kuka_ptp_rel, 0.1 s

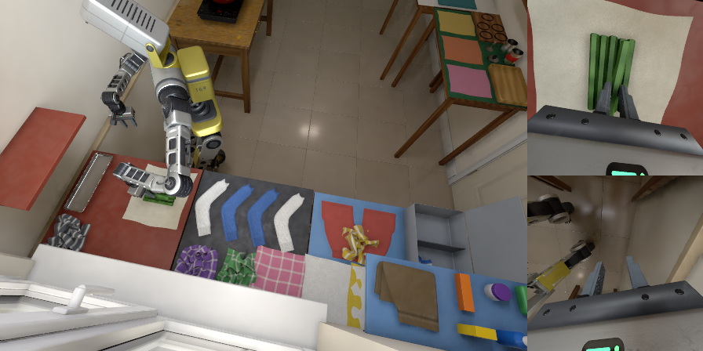R joints 43 28 -66 113 51 -103 -9, 345 -81 834, 0 0 -100, 99 -17 0, 39. L joints 42 75 -67 118 -110 89 7, 291 361 833, -20 15 -97, 59 81 1, 15. Torso joints 430. Base. Camera -36 958 1980, -16 -41 -90, -94 33 2

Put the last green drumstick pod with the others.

R: PTP_REL {A1 -0.01, A2 0.01, A3 -0.01, A4 0.08, A5 -0.02, A6 -0.02, A7 0.05}
L: PTP_REL {A1 -0.84, A2 0.80, A3 -0.19, A4 0.59, A5 0.33, A6 -1.29, A7 1.35}
L: GRIP(9.7)
